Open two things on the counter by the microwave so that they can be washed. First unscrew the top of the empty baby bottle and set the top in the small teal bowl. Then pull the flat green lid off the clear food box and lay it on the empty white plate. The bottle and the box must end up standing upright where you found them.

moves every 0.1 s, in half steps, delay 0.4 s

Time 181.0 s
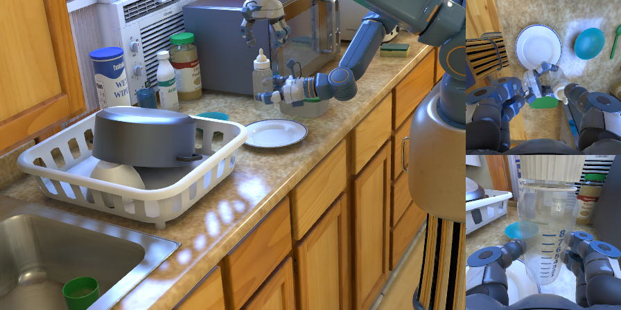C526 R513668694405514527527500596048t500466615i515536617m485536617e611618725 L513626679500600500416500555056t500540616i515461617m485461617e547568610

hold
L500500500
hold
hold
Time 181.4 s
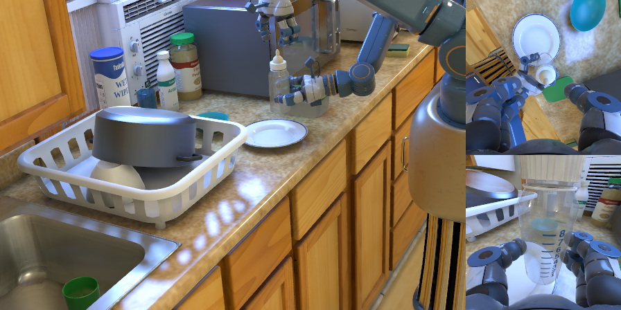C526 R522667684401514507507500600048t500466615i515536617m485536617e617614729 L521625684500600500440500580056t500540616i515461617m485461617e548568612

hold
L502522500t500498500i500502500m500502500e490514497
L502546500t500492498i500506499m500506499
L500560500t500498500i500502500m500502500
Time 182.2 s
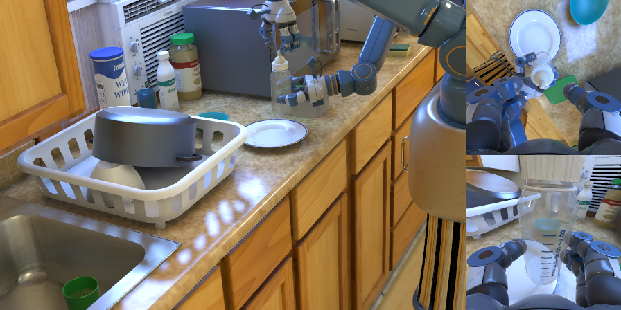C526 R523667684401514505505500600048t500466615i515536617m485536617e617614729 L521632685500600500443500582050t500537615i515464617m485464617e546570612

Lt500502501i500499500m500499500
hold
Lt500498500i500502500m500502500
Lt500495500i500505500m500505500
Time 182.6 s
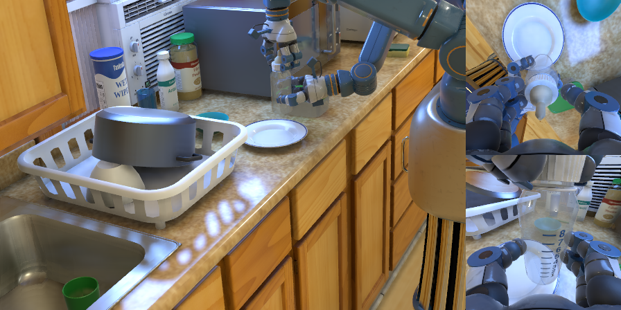C526 R523667684401514505505500600048t500466615i515536617m485536617e617614729 L521644685500600500443500582048t500536615i515465617m485465617e544575612

L500500500
Lt500495500i500505500m500505500
Lt500495500i500505500m500505500
Lt500495500i500505500m500505500
Lt500495500i500499500m500505500
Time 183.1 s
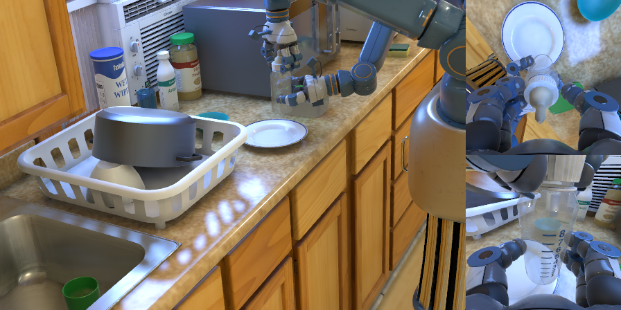C526 R523667684401514505505500600048t500466615i515536617m485536617e617614729 L521644685500600500443500582045t500534616i515467617m485467617e544575612

Lt500501500m500505500
Lt500499500i500502500m500501500
Lt500490496i500510497m500507497
Lt500482491i500516494m500512494
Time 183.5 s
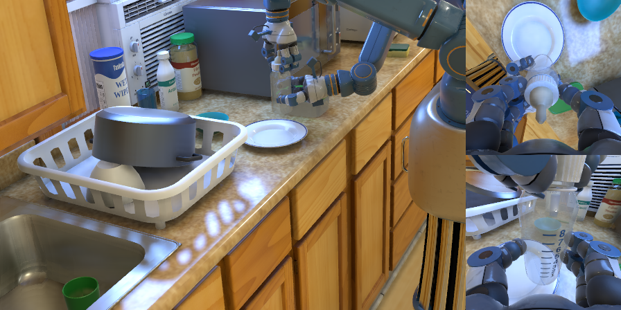C526 R523667684401514505505500600048t500465615i515536617m484536617e617614729 L521644685500600500443500582037t500530616i515470618m485471617e544575613

Lt500482491i500515494m500513494
Li499516494m500513494
Lt500483492m500513494
Lm501514494
Lt500483491i499517493
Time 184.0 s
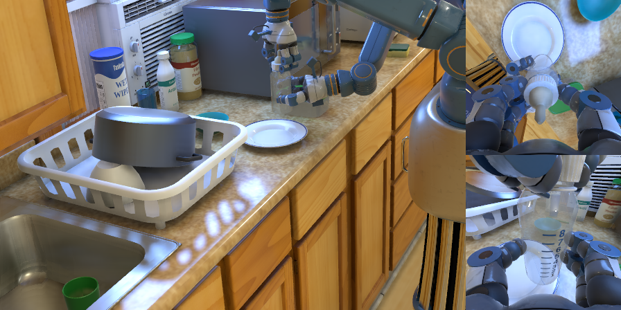C526 R523667684401514505505500600048t500465615i515536617m485536617e617614729 L521644685500600500443500582033t500528615i516471617m485474617e544575613

Lt500482491
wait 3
L502496498
hold
hold
L500498500
Rt500522491i499478491m499478491
L500498500500494500500i498518492m501515493
L500498500500484500500
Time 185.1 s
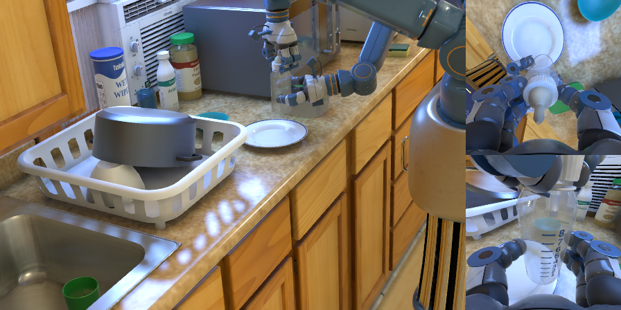C526 R523666684401514505505500600048t500465615i516536617m485536617e617614729 L522644685500600500443500582032t500527615i516470617m485474617e544575612

L500498500500474500500
L500498500500468500500t500480489i496519491m500517492
L500496500500468500500t500478488i495520491m499519491
L500496500500466500500i493519491m498520490
L500498498500466500500
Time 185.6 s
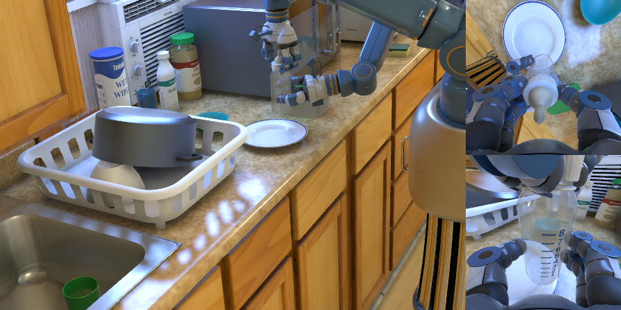C526 R523667684401514505505500600048t500465615i516536617m485536617e617614729 L521644685500600500437500577032t500527615i517471617m486474617e544575613

L500498498500468500500t500481488i487520490m502515492
L500498498500470500500
L500498498500470500500t500483489i481521489m506509495
L500498496500470500500
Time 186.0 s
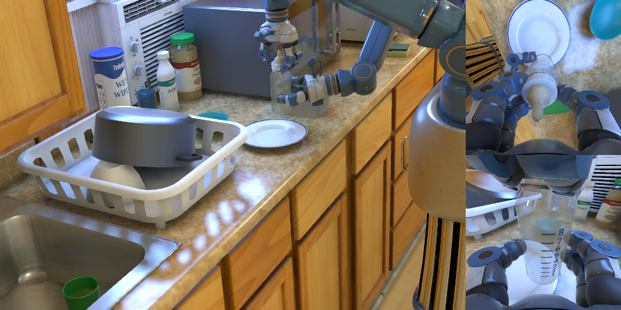C526 R523666684401514504504500600048t500465615i517536617m486536617e618614729 L521644685500600500420500560027t500525615i523472617m484478616e545574613

Rt500521492i496478492m497477491 L500496496500468500500t500484491i477521489m507507496
L500496498500464500500i475521489m507508496
L500498498500460500500i473521489m508508496
L500498498498466500500t501484491i472521488m508509495
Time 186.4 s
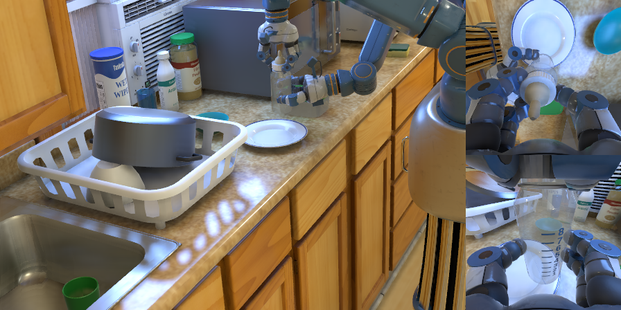C526 R523666683401514504504499600048t500466614i518535617m487536618e618614729 L521644685500600500409500542022t500522613i528473616m483482614e545573614

Ri496478491m496476490 Lt501484491i470520487m508510495
Lt501484490i468520486m508510494
L502498496500494500500
Lt501484491i467520486m509510494
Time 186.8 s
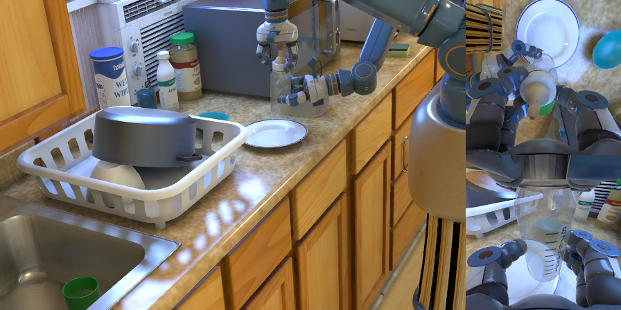C526 R523666683401514503503500600047t500466614i517535618m487537618e618614729 L521644685500600501403500523022t500522613i529474616m484481615e546572614

Lt501484491m510510494
L500498496498488498500t501484491m511510494
L500498496498474498500t501484491
L500498496498466500500t502484490m511511493
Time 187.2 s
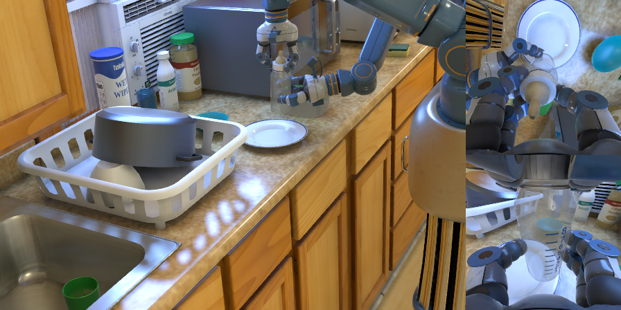C526 R523666683401514503503499600047t500466614i517535618m487537618e618614729 L521644685500600501401499517022t500522613i530474615m485480615e546572614

L499498494498462500500t502485491
L499498494498462498500t502485491m512511493
L499498494498466498500t502485491
L500498496498474500500t502484490m513510493
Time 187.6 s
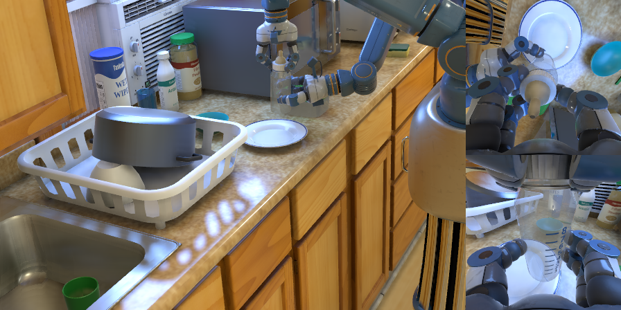C526 R523666683401514503503499600047t500466614i517535618m487537618e618614729 L520644685500600501400500507022t500522613i531474615m486480615e547571614

Lt502484490i467520486m514510493
Lt502484490m516509493
L502498498t502484490
Lt502484491m518508494
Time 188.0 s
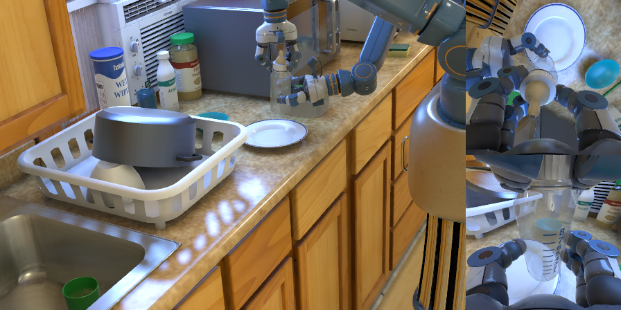C526 R523666684401514504504499600047t500465615i516534617m486535617e618614729 L520644685500600500401500483023t500522613i529473616m485481614e547570615

Rt500523491i496480492m496479491 L500498498500484500500t502484491e496504496
L500498496500458500500t502484491
L497498494500434500500t502484490m519508494
L497496494500416500500t502484490
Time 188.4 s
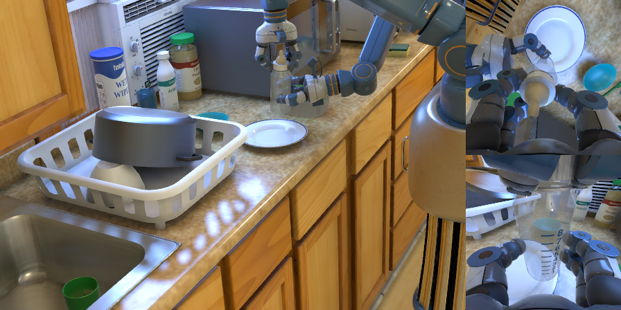C526 R523666684401514505505499600048t500464615i516534617m486535617e617614729 L520644685500600500402500480023t500522613i526471617m483482614e548570615

L499496492500404500500t502484490
L499496492500400500500t502484490
L501496492500400500500t502484490
L503496492500402500500t502484490
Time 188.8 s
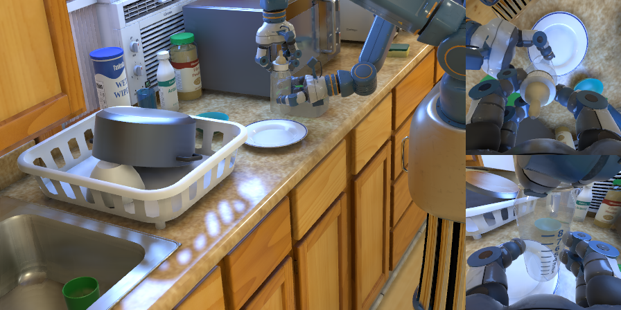C526 R523667684401514505505499600048t500464615i515534617m484534617e617614729 L519644684500600500415500447023t500523614i526471617m483482614e548570615

L503496492500402500500t502484490
L505496491500402500500t502484490
Ri500480492m500480492 L507496493498402500500t502484490
L509496493498402500500t502484489
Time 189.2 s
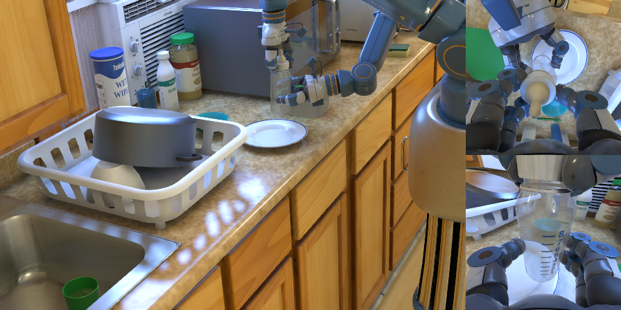C526 R523666684401514505505500600048t500464616i514534617m483534617e617614729 L519644683500600500474500403023t500523614i526472617m483482614e551566616

L511496495498400500500t502483489
L512496497498400500500t502483489
L512496499500402498500t502483489
L512494501500402498500t502483489
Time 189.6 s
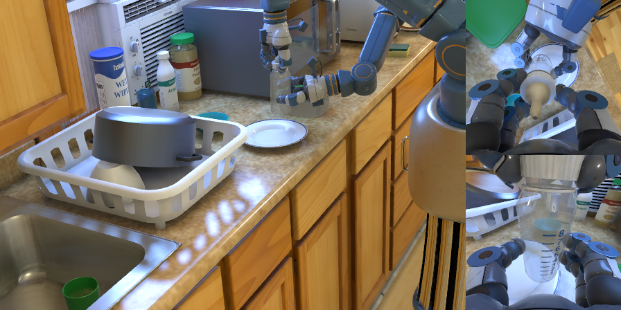C526 R523666684401514505505500600048t500464616i514534617m483534617e617614729 L520644682500600500546500411023t500523614i526472616m483482614e554562617

L510494503498402498500t502483489e518492514
L511492505498402498500t502483489
L511490505500402498500t502483489
L511488507500402498500t502483489
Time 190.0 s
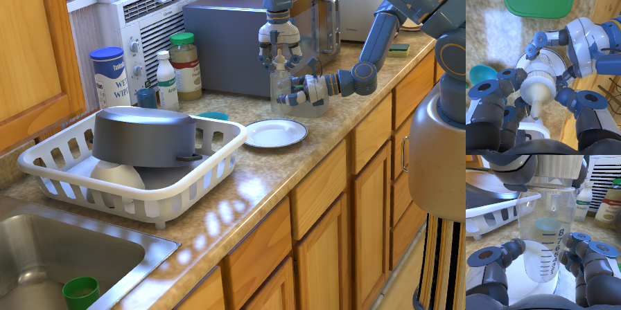C526 R523666684401514505505500600048t500464616i514534617m484534617e618614729 L522644681500600501594501466023t500523614i526472616m483482614e559559620

L509488507500402498500t502483490
L507490509500400498500t502483490
L505492509500406498500t502483489
L503492510500418498500t502483489
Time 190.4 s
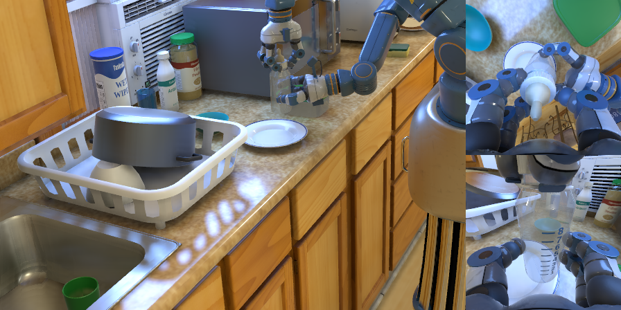C526 R523666684401514505505500600048t500464616i515534617m484534617e618614729 L523643682499600500592500538023t500523614i526472616m483482615e563557623

L501492508500428500500t502483489
L498498504500434500500t502483490
L498500504500444500500t502484490
L500500504500458500500t502484490
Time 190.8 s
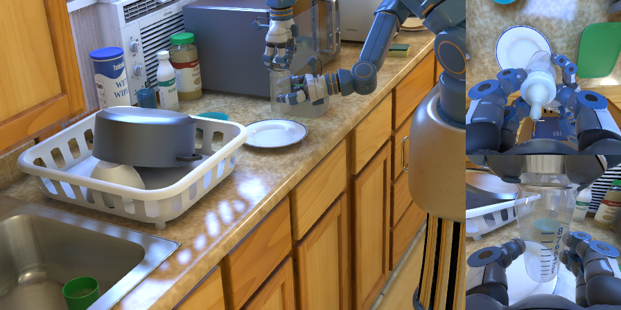C526 R523666684401514505505500600048t500464616i515534617m484534617e618614729 L524642684500600500545500589023t500523614i526472616m483482615e568557628

L500500502500474500500t502484490
Lt502484490
L502500498500498500500t502484490
Lt502484490
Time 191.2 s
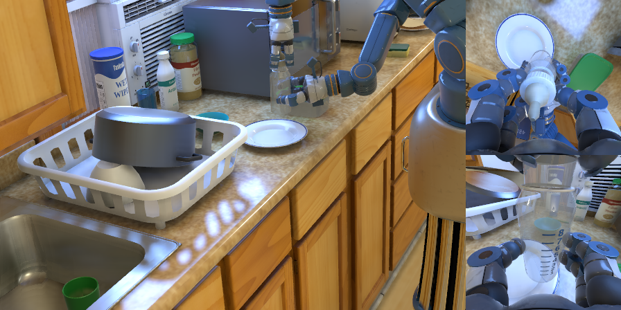C526 R523667684401514505505500600048t500464616i514534617m483534617e617614729 L523642685500600500500500600023t500523614i526471616m483482615e571557631

Lt502484490
L500500500t502484490
Ri501480492m500480492 L500504500t502484490
Lt501491495i485519492m509504497
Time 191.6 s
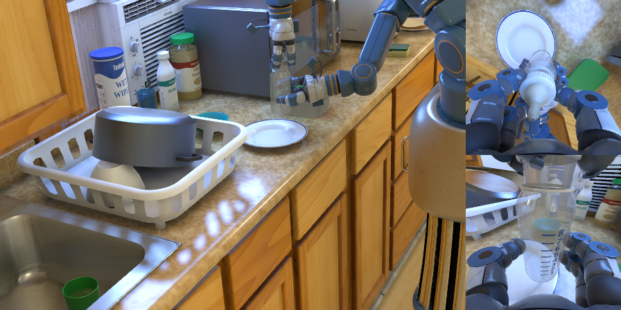C526 R523667684401514505505500600048t500464616i514534617m483534617e617614729 L524642685500600500492500600023t500523614i526471616m483482615e572557632

Lt500501500i500501500m500501500
Li500499500m501499500
L502500500t500501500i500498500m501498501
Lt500501500i498498500m502497500
Lt500502500i498498500m502496500
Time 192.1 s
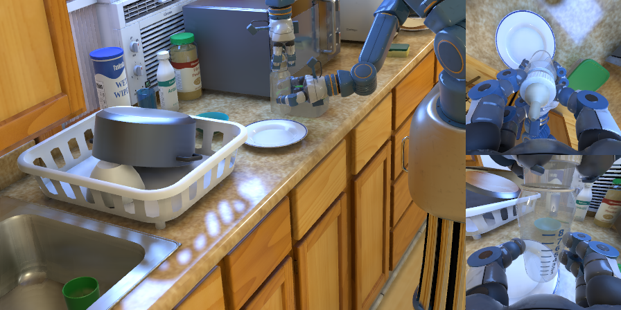C526 R523667684401514505505500600048t500464616i514534617m484534617e617614729 L523642685500600500492500600024t500523614i526472616m482482614e571558632

Lt500511500i495492500m502485501
Lt500519501i491484501m503476502
Li492484501m502477502
Li493491500m501486501
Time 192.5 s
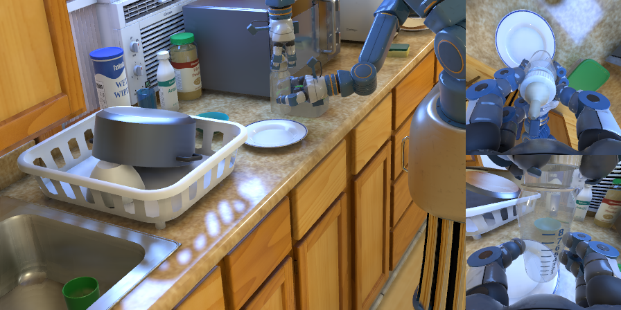C526 R523667684401514505505500600048t500464616i514534617m484534617e617614729 L523642685500600500492500600027t500525614i528469616m482481615e571558633

Li496498500
Li497502500
L495492495500502500500
L489482489500506500500
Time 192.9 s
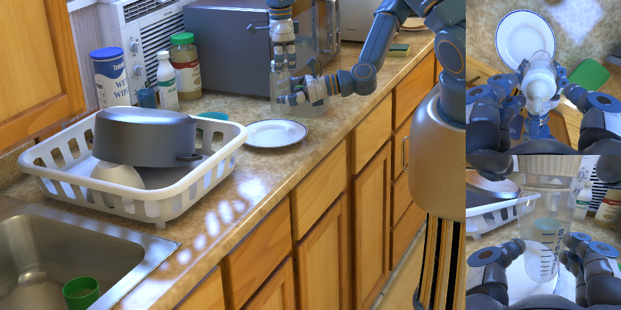C526 R523667684401514505505500600048t500464616i514534617m484534617e617614729 L524642685500600500492500600060t500541615i519456617m485461617e571558633

L489478489500522500500t500494500i499505500m500506500
Rt500524490i502480492m501480492 L493482493500548500500t500489500i500510500m500511500
L498486498500566500500t500497500i500502500m500502500
L502488500500570500500t500490498i500509499m500508499
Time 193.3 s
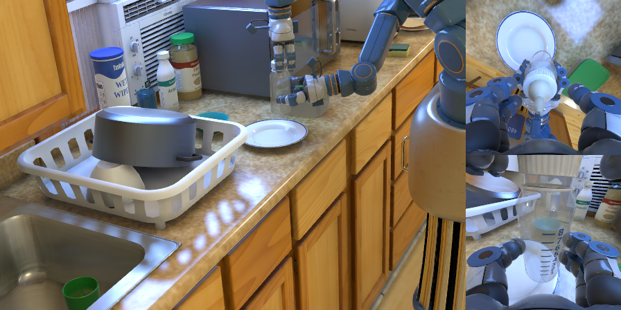C526 R523667684401514505505500600048t500464616i514534617m484534617e617614729 L523641685500600500493500600065t500544615i516456617m485457617e571557632

L502490500500562500500t500497500i500504500m500503500
L502492498500546500500t500496500i500505500m500505500
L500494500500528500500t500497500i500503500m500503500
L500498500500512500500t500488496i500511497m500510497
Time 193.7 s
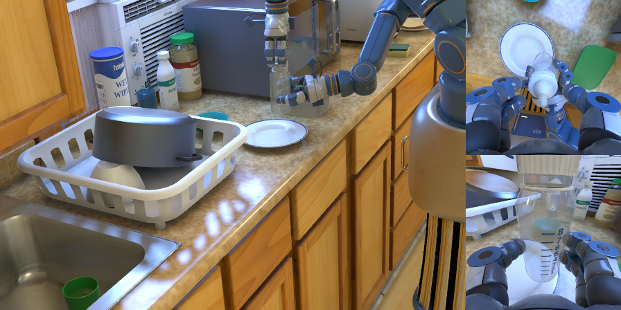C526 R523667684401514505505500600048t500464616i515534617m484534617e617614729 L521638684500600500524500597053t500538616i515462618m485463617e569556629

Lt500499500i500502500m500501500
Lt500493498i500507498m500507498
Lt500505502i500497501m500497501
Lm500497501
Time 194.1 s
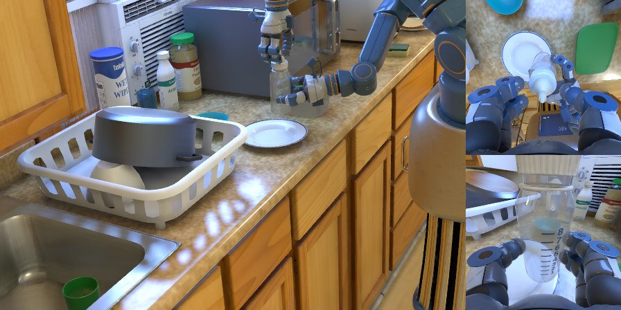C526 R523667684401514505505500600048t500464616i515534617m484534617e617614729 L521636684500600500558500582043t500533615i515467617m485467617e568556627

hold
L500502498t500497501i500503501m500503501
L498508498t500496501m500504501
L498510500
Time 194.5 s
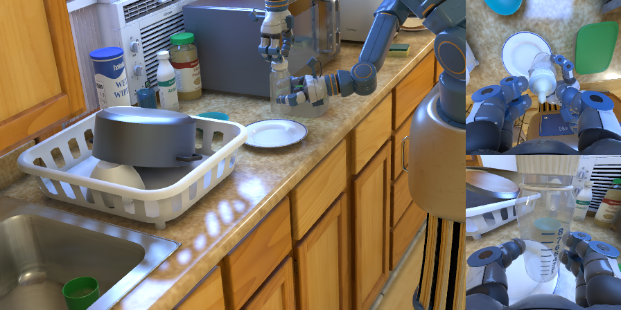C526 R523667684401514505505500600048t500464616i515534617m484534617e617614729 L521637684500600500558500581035t500529614i515471616m485471616e567556627

Lt500495500i500505500m500505500
Lt500495500i500506500m500506500
Lt500495500m500506500
Lt500495500i500506500m500506500
